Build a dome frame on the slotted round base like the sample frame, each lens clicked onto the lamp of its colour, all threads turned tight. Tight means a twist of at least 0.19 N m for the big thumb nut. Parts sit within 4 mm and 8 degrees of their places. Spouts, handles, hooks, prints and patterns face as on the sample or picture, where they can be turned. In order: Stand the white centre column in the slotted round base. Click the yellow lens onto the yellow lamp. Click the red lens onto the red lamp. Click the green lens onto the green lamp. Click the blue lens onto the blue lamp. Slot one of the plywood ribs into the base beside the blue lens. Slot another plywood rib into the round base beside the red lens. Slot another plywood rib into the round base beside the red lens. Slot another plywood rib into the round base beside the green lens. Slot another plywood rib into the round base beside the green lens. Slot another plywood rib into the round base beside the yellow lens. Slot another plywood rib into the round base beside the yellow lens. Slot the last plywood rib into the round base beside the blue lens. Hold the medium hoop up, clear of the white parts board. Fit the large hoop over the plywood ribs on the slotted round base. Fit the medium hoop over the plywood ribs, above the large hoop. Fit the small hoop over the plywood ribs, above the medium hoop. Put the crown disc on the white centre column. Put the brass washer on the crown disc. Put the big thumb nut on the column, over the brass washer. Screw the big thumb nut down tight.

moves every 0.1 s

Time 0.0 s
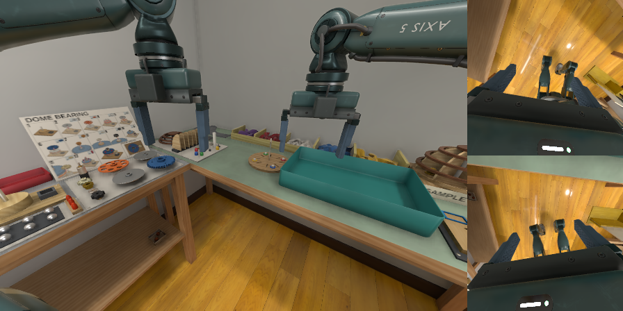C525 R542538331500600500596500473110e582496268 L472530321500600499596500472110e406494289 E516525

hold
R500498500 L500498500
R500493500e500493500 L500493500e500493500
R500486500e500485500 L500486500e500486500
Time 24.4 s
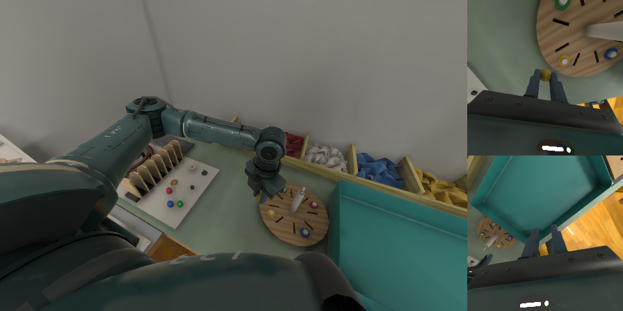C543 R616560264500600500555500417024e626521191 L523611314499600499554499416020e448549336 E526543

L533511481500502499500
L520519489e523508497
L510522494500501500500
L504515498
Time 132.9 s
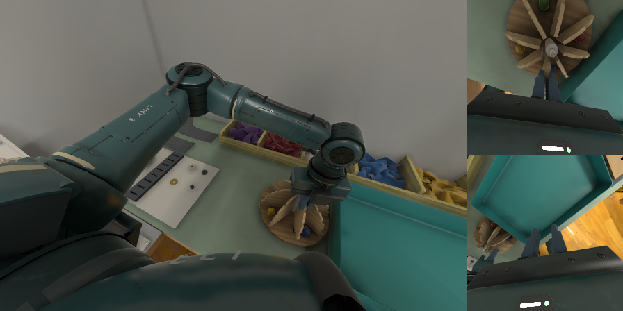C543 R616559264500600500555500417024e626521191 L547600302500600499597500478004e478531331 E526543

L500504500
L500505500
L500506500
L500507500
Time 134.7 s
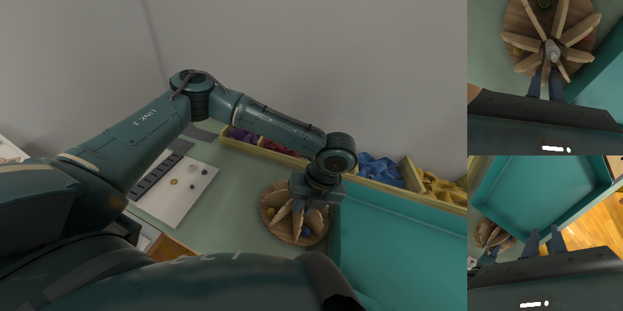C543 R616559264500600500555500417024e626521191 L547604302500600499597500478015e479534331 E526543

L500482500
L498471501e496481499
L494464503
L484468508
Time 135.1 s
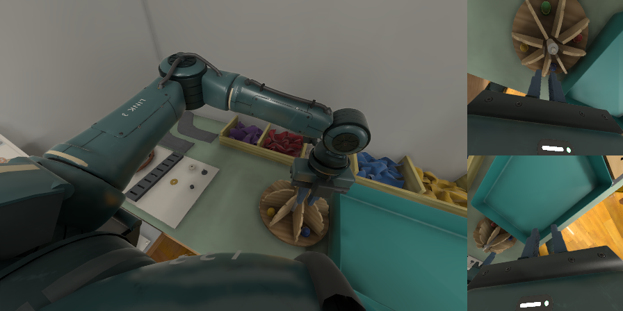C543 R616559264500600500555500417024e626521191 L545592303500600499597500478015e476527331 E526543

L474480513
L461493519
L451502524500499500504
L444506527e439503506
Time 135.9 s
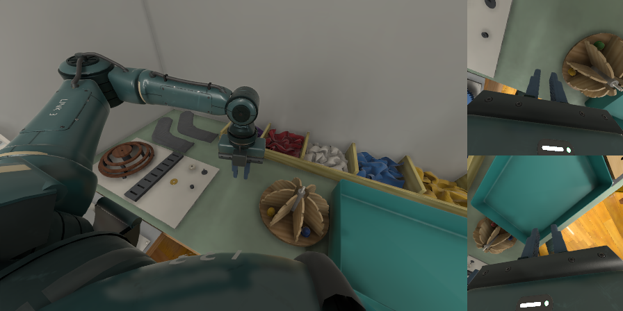C543 R616559264500600500555500417024e626521191 L502592324500600499598500479019e431527333 E526543

L440507529
L439507529501498501500
L439507529e449509470
L440507529e455508468
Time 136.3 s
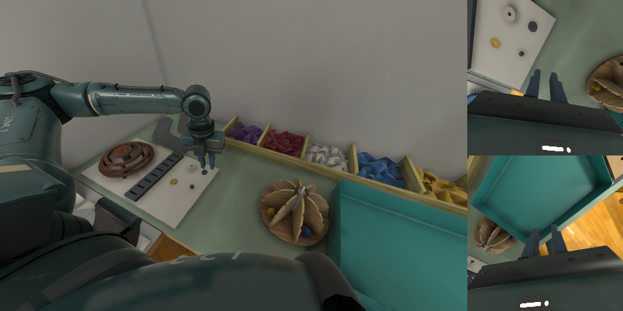C543 R616559264500600500555500417024e626521191 L476595337500600499598500481019e406533322 E526543

L440507529500499500500
L440507529500498500500
L440506529
L440506529500499501500
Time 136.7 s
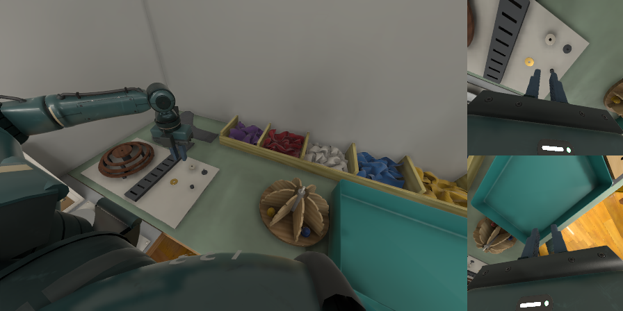C543 R616559264500600500555500417024e626521191 L451598350501600499599499483019e390537308 E526543

L441507528500499501500
L441507528
L441507529500499501500
L441507529
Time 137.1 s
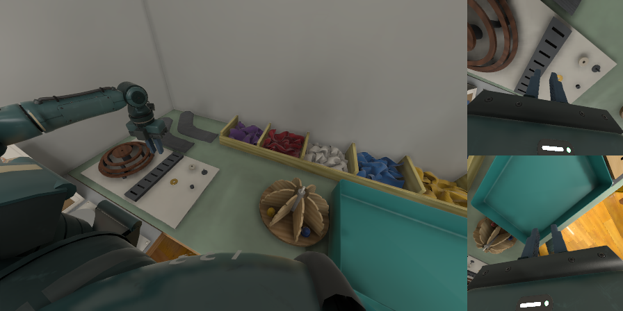C543 R616559264500600500555500417024e626521191 L426601363500600499599500485019e384540300 E526543

L444507527501499500500
L453510523
L465514518
L479519512
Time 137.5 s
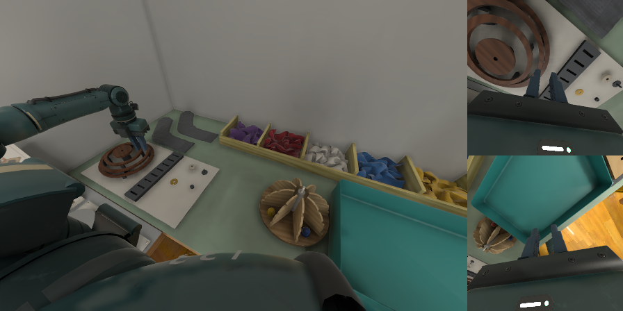C543 R616559264500600500555500417024e626521191 L407606372501600499599499486019e384540300 E526543

L490521506
L497514502
L499505501
hold
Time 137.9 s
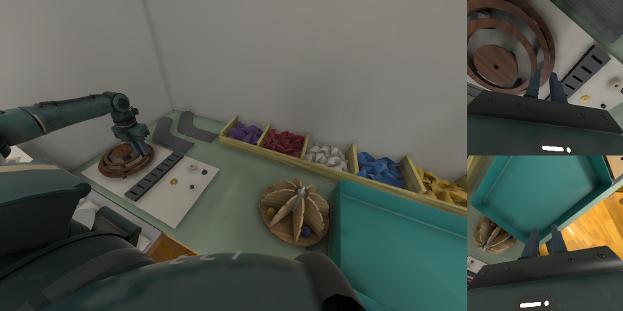C543 R616559264500600500555500417024e626521191 L405611373500600500599500486019e385541301 E526543

L501500500
hold
L502503500
L503507500
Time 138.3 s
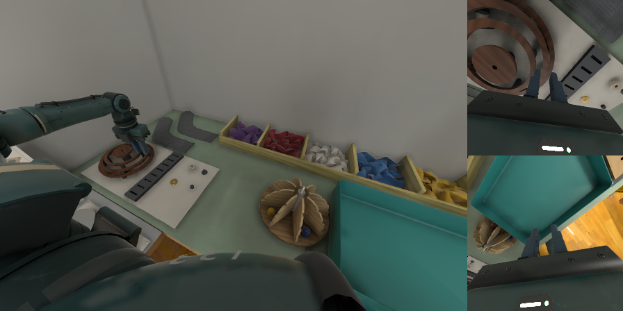C543 R616559264500600500555500417024e626521191 L406612373500600500599500485019e385541301 E526543

L502511500
L501513500
L500514500
L500513500
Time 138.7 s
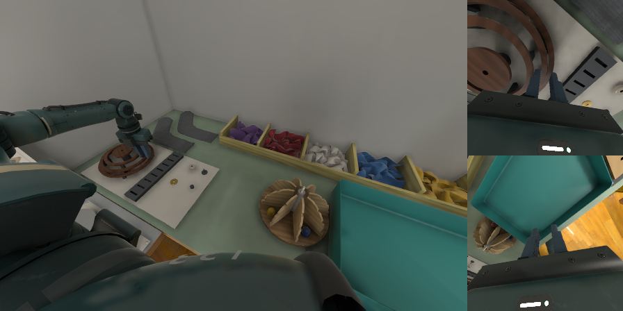C543 R616559264500600500555500417024e626521191 L406617372500600500599500486019e386541302 E526543

L499509500
L499505500
hold
L500501500
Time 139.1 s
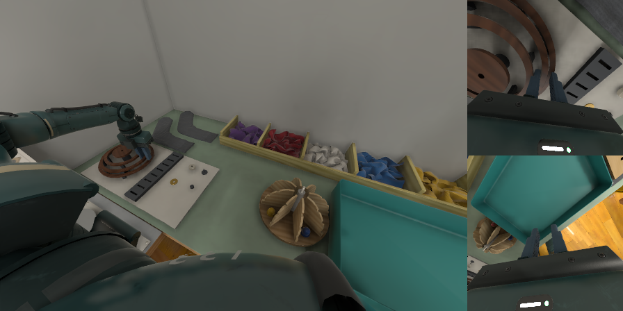C543 R616559264500600500555500417024e626521191 L406619372500600500599500486019e386542303 E526543

L500500500500500500481
L500500500
hold
hold
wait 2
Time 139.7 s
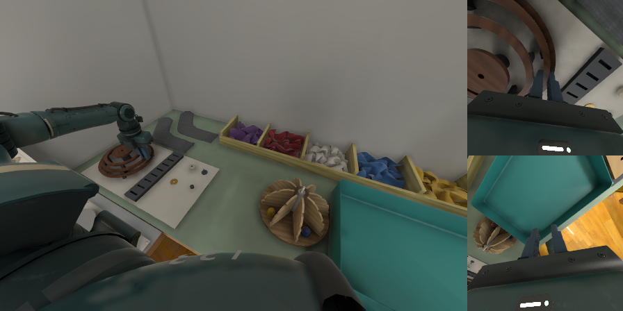C543 R616559264500600500555500417024e626521191 L406619372500600500599500486010e386542303 E526543

L500490500
L500479500
L502468499
L506463496500502500500
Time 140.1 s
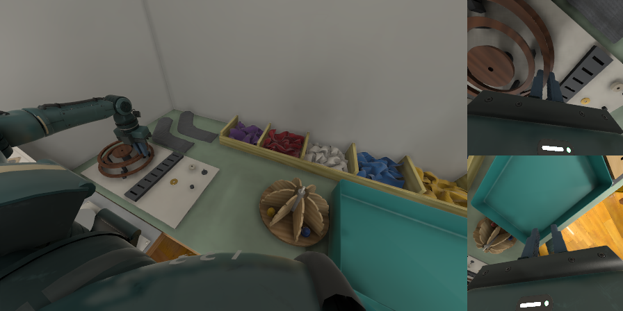C543 R616559264500600500555500417024e626521191 L406611372500600500599500485010e385541301 E526543

L516467492500506500500
L527475487499511500500
L541483482499517501500
L551488476500523500500
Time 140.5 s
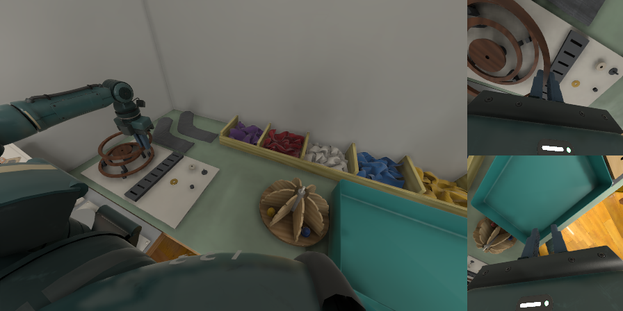C543 R616559264500600500555500417024e626521191 L417600367500600500595500470010e384540299 E526543

L557490473500528500500
L558489472500531500500
L560489473499534500500
L560490473499536500500e515494521
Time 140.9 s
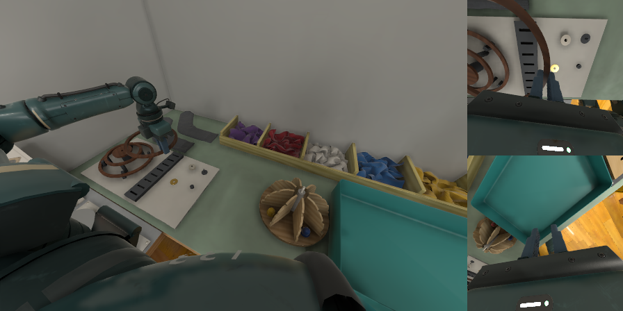C543 R616559264500600500555500417024e626521191 L442595355500600500573500431010e387540304 E526543

L560490472499537500500e520492524
L560490472500538499500e524491527
L559490472500539499500
L559490472500540500500
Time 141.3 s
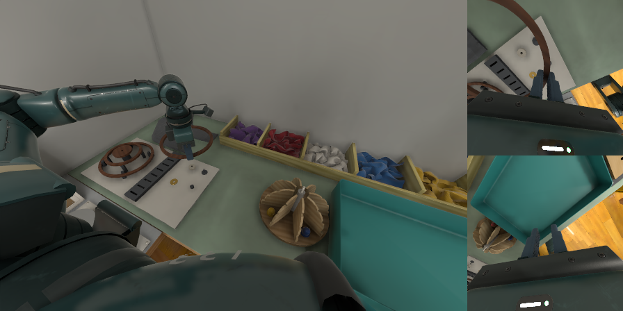C543 R616559264500600499555500417024e626521191 L467591342500600500524500403010e397536315 E526543

L560491472500541500500
L560491473500540500500e548490532
L559491472499540500500e553489529
R499501501 L559491472499540499500e556488524
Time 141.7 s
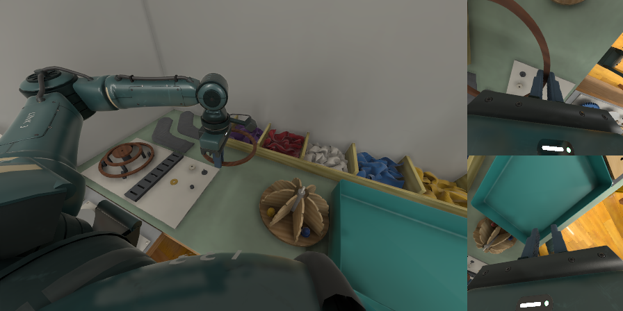C543 R616559264500600500555500417024e626521191 L493587330499600499464499407010e417532329 E526543

R495503505500498500500 L560491473500539499500
R490506511501495500500 L560491473500538499500
R484510518500492500500 L559492472500536499500
R479513524500490500500 L559492472500535499500
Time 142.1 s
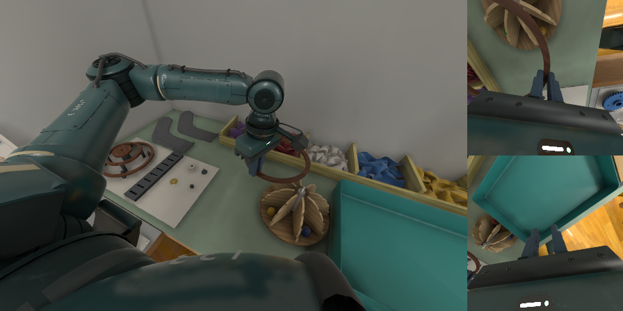C543 R612561268500600500561500420024e626518195 L518583318499600499419499441010e444528336 E526543

R477514527500489500500e498483528 L559492472500533499500e565494498
R477515526500488500500e497484529 L559492472500531499500e564494492
R477515526500488500500e496487531 L557493474500527499500e561496488
R477514526501488501500e496490531 L552494477500523499500e554498484
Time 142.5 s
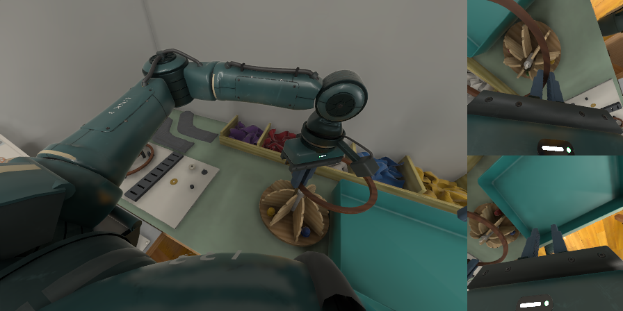C543 R602568280501600499574499432024e625512209 L542580305499600499401499483010e472527332 E526543

R480512523501490501500 L540496482500516499500
R484509518501492500500 L527498488500510499500
R491505510 L513499495
R497502503500499500500
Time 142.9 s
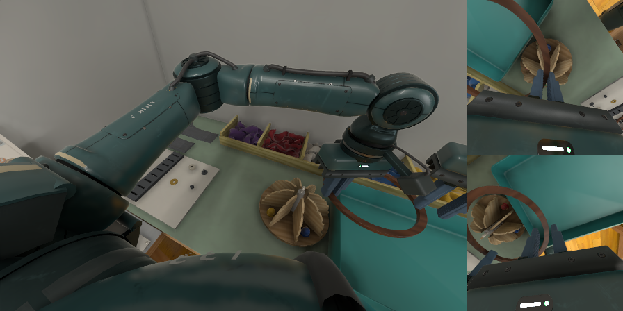C543 R595572287500600500581500441024e623510218 L555579299499600499400499501010e485527327 E526543

R500500500 L500500501
L500500501500500500500
hold
hold
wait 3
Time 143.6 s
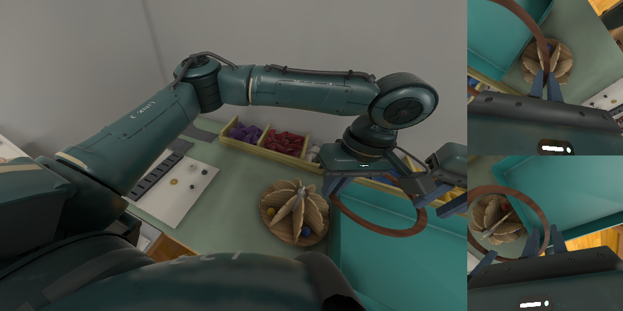C543 R595572287500600500581500441024e623510218 L555579300499600499400499501010e485527327 E526543

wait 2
R501504499
R502509499501500500500
R502512499
R501511500
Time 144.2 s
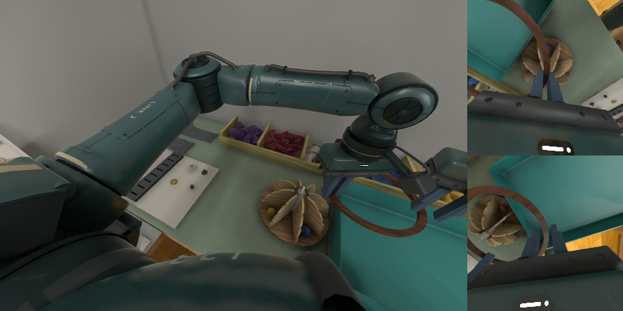C543 R596575287500600501581500441024e624511218 L555579300499600499400499501010e484527327 E526543

R500508500
R500505500
hold
R500501500
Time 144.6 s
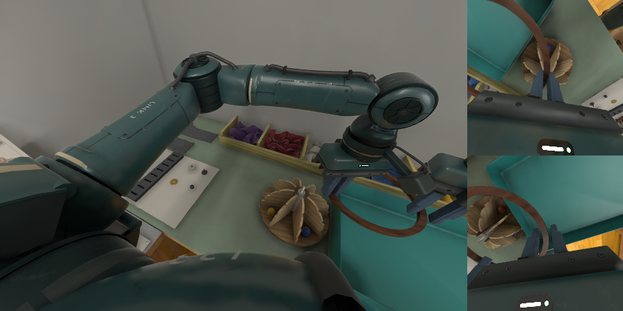C543 R596578287500600501581500441024e624512218 L555579300499600499400499501010e484527327 E526543

R500500500500500500476
hold
hold
hold
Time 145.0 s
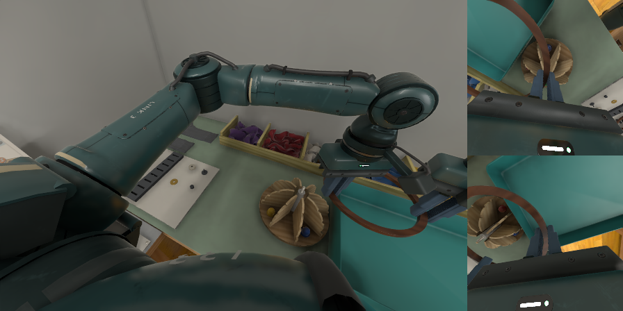C543 R596578287500600501581500441011e624512218 L555579300500600499400500501010e485527327 E526543

hold
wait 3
L499501500500500500514
hold
hold
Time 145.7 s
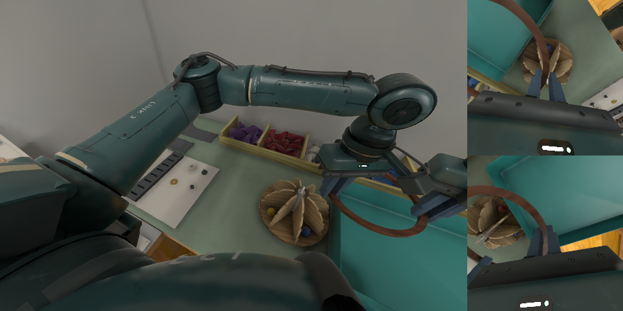C543 R596578287500600500581500441010e624512218 L555579300500600499400500501020e484527327 E526543

hold
L500497500
L500493500
L500488500
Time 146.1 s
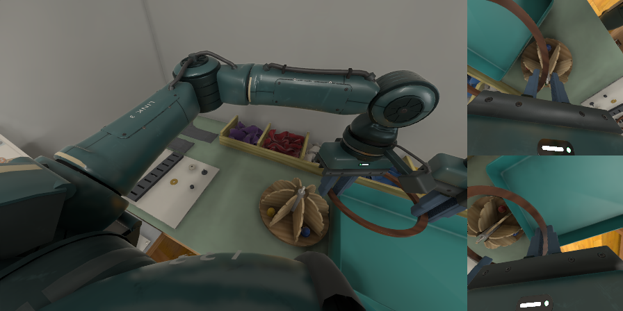C543 R596578287500600500581500441010e624512218 L555578300500600499400500501024e484526327 E526543

L500485500
L497484501
L490486504
L480490508
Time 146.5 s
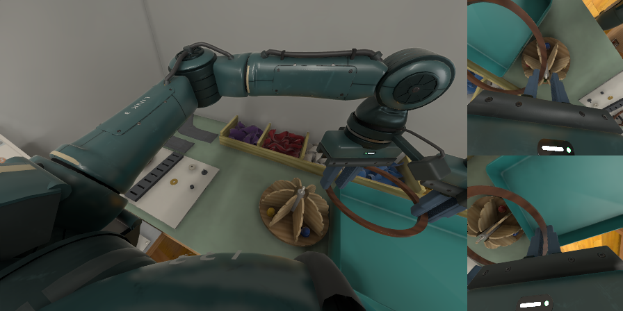C543 R596578287500600500581500441010e624512218 L553572300500600499400500501024e482524328 E526543

L470495512e470496511
L459501516500498500500
L449508520500494500500
L443513522500488500500
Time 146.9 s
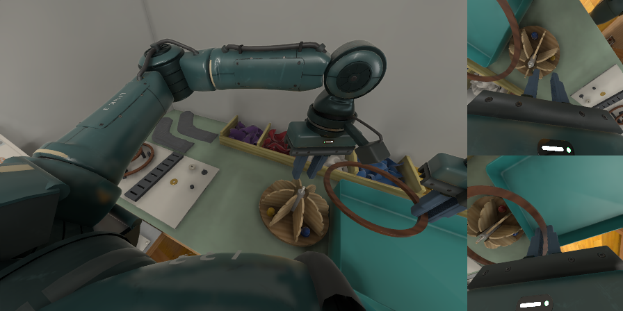C543 R596578287500600500581500441010e624512218 L536572307500600499400500497024e465524333 E526543

L440515523500481500500e436508507
L439515523500474501500e434507501
L439515524500470501500e434509495
L439515524500468501500e434512489
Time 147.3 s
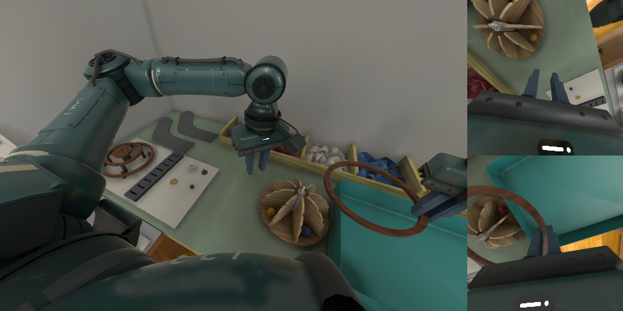C543 R596578287500600501581500441010e624512218 L511578317500600499407500463024e437528335 E526543

L439515523500466501500e434510482
L440515523500464501500
L440514524500463500500
L439515523500462500500
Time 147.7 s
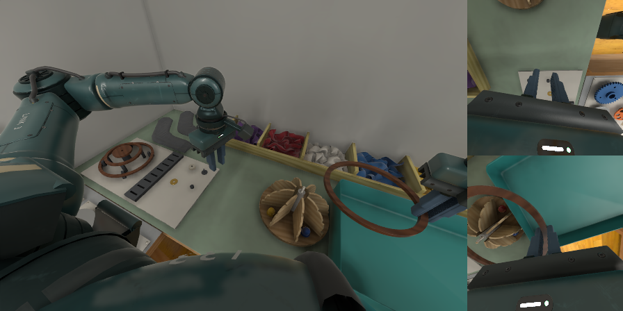C543 R596578287500600500581500441010e624512218 L485584328501600499439500421024e409533325 E526543

L439515523500461501500
L440514523500461501500
L439514524500461501500
L439514524500461501500
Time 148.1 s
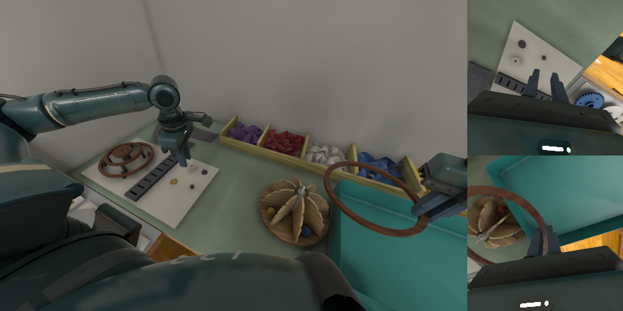C543 R596578287500600500581500441010e624512218 L459590338500600499492499400024e390539308 E526543

L439515523500462500500
L440515523500464500500
L440514523500466501500
L441514523500468501500
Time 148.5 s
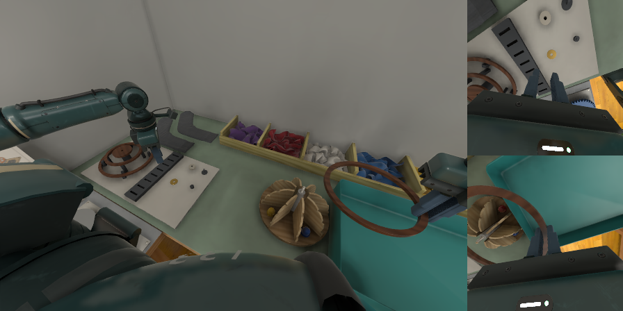C543 R596578287500600500581500441010e625512218 L434597348500600499545499411024e381540294 E526543

L440514523500470500500
L445514521501474500500
Re500500500 L453514518501480501500e498504495
L465519514500487501500
